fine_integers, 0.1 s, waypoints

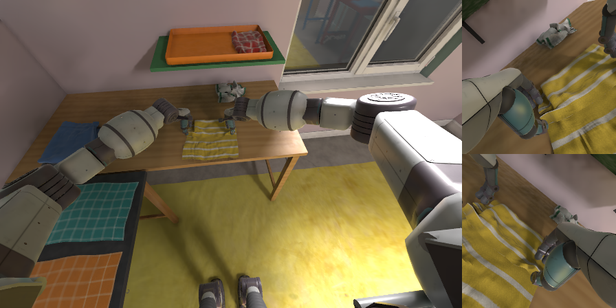R 787 -72 45, -1 0 -100, 98 17 -1, 30, tips 21 33 153, 30 83 155, 6 83 155. L 811 168 46, 0 -1 -100, -99 15 -1, 39, tips 21 -28 153, 30 -88 154, 6 -88 154. Base. Head -6 54. Camera 115 -7 748, 58 -6 -81, -10 -100 0
78702,-7242,4510,-20154,-24035,48,2953,2110,3311,15324,2975,8300,15462,606,8307,15476,81103,16782,4638,20410,-23835,161,3916,2128,-2829,15307,2987,-8781,15433,586,-8789,15441,0,0,0,-988,9511

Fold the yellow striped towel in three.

78703,-7225,6110,-19992,-24170,-12,2965,2130,3297,15329,2971,8278,15473,609,8315,15472,81104,16798,6037,20350,-23983,288,3861,2184,-2819,15305,2982,-8768,15436,591,-8787,15442,53,-32,-1,-975,9510
